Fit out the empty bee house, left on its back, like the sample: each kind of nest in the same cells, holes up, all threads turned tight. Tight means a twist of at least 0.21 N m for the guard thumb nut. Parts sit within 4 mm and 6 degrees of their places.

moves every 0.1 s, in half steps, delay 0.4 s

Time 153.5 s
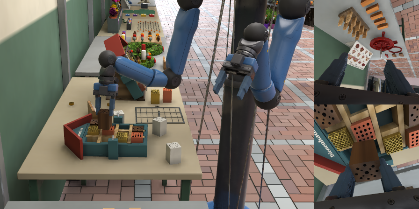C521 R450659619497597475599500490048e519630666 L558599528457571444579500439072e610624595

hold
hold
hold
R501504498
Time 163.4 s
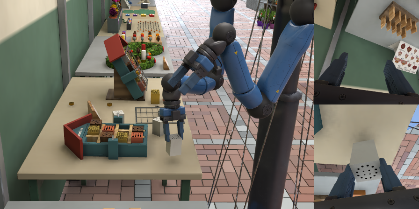C521 R522671598509597476594500533048e568632672 L518599541435571473539500408072e597624573

R414494548500584500500
R412498552500588500500
R411500554500588500500
R411500554502588501500
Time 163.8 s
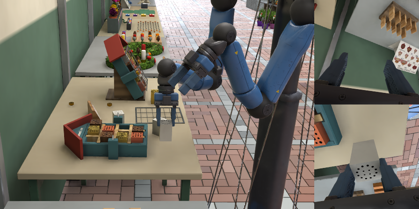C521 R509660605497597474599500489048e566631671 L518599541435571473538500408072e597624573

R413500555502588501500
R416498554499584502500
R422498550499578502500
R437500541502566501500
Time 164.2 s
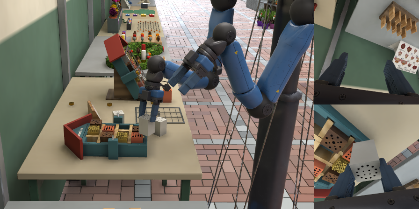C521 R492660616484597480576499435048e563631671 L518599541435571473538500408072e597624573

R452500533502552501500
R468498522500534500500
R483496514500520500500
hold
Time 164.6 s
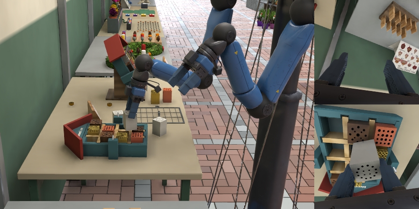C521 R472660628475597495519500402048e553629667 L518599541435571473539500408072e597624573

R500498500
hold
R500498500
R500500500
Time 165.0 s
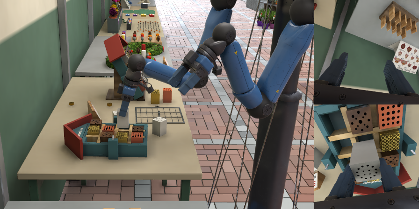C521 R467660632474597500500500400048e550628666 L518599541435571473539500408072e597624573

R501508498
R503518495
R502528496
R500534500
R502528501
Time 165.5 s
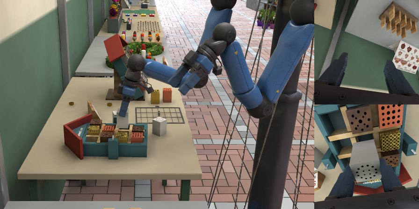C521 R467660631474597500501500400048e550628666 L518599541435571473539500408072e597624573

R502522501
R500526500
R500536500
R502542501
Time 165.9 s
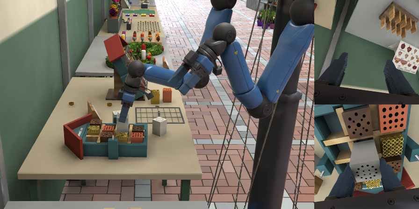C521 R467668631474597500501500400048e551628667 L518599541435571473539500408072e597624573

R502544501
R500532500
R500518500
R502506501
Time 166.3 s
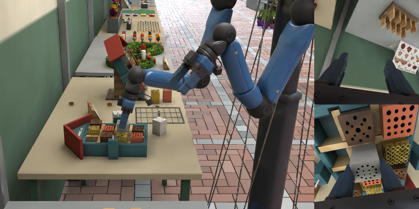C521 R467676631474597500501500400048e553629667 L518599541435571473539500408072e597624573

hold
hold
hold
R500502500500500500510
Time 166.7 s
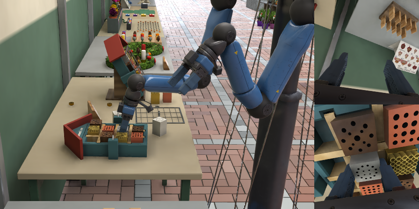C521 R467681631474597500501500400048e553629668 L519599541435571473539500408072e597624573

R500502500500500500506
hold
R500502500
R500494500
R500480500
R504462502
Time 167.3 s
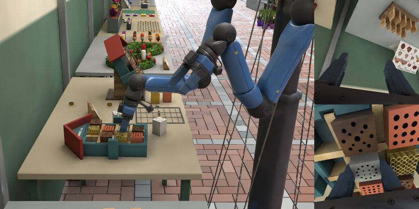C521 R467681631474597500501500400057e553629668 L519599541435571473539500408072e597624573

R508442506500504500500
R523436517500512500516
R544438534500522500500
R565456550500532500500
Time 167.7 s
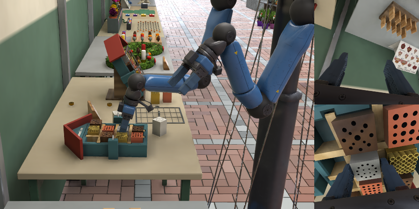C521 R467678631474597500501500400054e553629668 L518599541435571473539500408072e597624573

R585478564501542498500
R598494574501548498500
R601500577500550500500
R597506571500548500500
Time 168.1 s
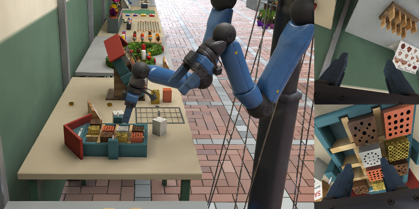C521 R474665636474596503488500401054e560631671 L518599541435571473539500408072e597624573

R589514565500544500500
R569528552501534498500
R544544534501522498500
R523548517501512498500
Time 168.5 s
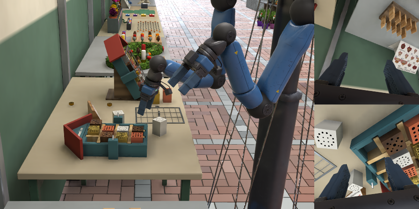C521 R495663652476597511454499411070e579632681 L519599541435571473538500408072e597624573

R510538507
R502522501
R500508500
hold
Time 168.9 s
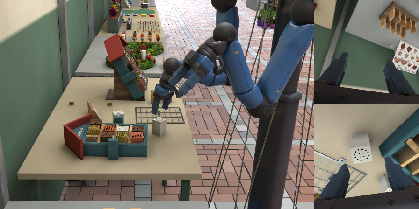C521 R509671662480597516435500424070e591630687 L519599541435571473539500408072e597624573

hold
R499506502502500501491
R497516503
R495528506
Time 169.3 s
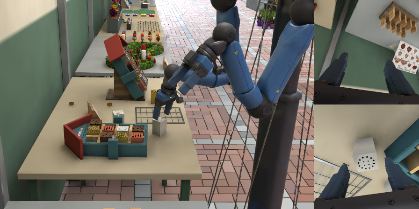C521 R509675662481597517435500424070e592630687 L518599541435571473539500408072e597624573

R492534507
R495528506
R497518503499500502500
R499510502
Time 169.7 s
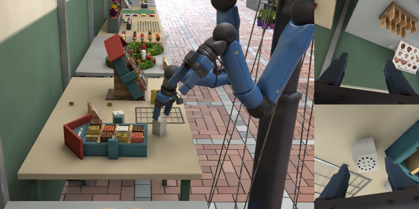C521 R509677663480596517435500424070e592630687 L519599541435571473539500408072e597624573

R499504502500500500460
R499502502500500500460
R500502500500500500460
R500502500500500500490
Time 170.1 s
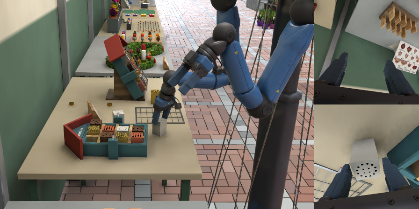C521 R508683664480596517435500424061e592630687 L518599541435571473539500408072e597624573

R500502500500500500490
R500502500500500500490
hold
hold
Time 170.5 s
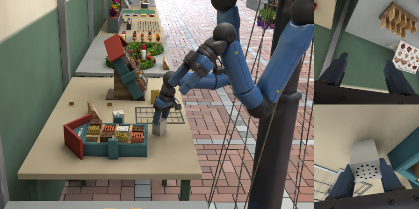C521 R508684664480596517435500424048e592630687 L519599541435571473539500408072e597624573

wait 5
R500490500
R500474500
R500448500
R496426498500498500500
R486416491500488500500
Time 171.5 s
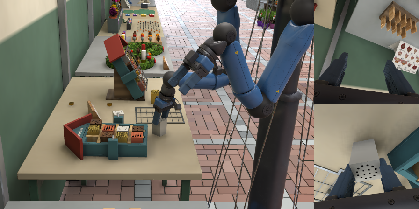C521 R508683664480596517435500424048e592630687 L519599541435571473539500408072e597624573

R472418480500476500500
R448440465500458500500
R428466451500440500500
R420486445500434500500
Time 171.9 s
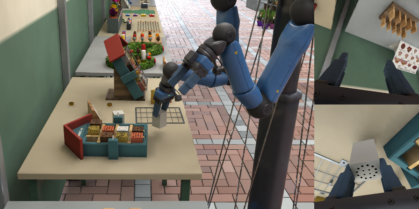C521 R506668663479597516438500422048e589630685 L519599541435571473539500408072e597624573

R424498450502436501500
R445516461501452503500
R467528476499470502500
R485528489500484500500
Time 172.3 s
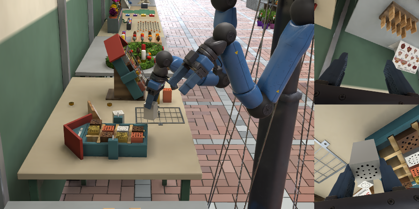C521 R492660653475597507474500403048e575632679 L518599541435571473539500408072e597624573

R497522497
R500514500
R500504500
hold
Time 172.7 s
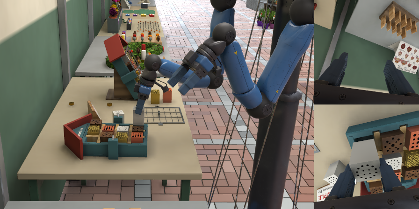C521 R483665647474597501501501400048e569632676 L518599541435571473539500408072e597624573

hold
R503504499
R504512500
R503522499
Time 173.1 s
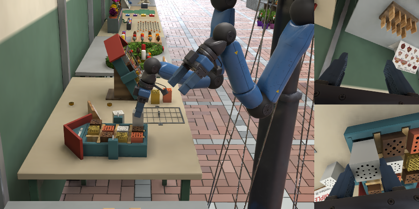C521 R483667647474596501501501400048e569632677 L518599541435571473539500408072e597624573

R500532500
R500542500
R500548500
R501538498
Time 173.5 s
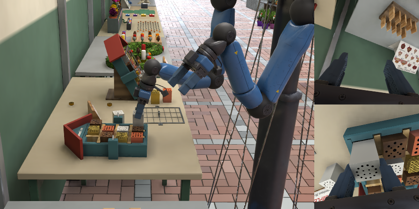C521 R483670647474597501501501400048e570632677 L519599541435571473539500408072e597624573

R503522499
R502508501
hold
R500500500
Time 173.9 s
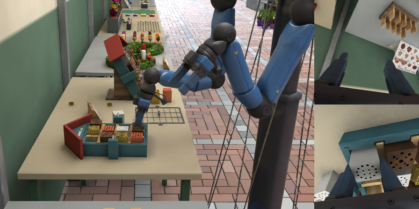C521 R483680647474597501501501400048e571632677 L518599541435571473539500408072e597624573

R500500500500498500500
hold
hold
R502502501500502500510
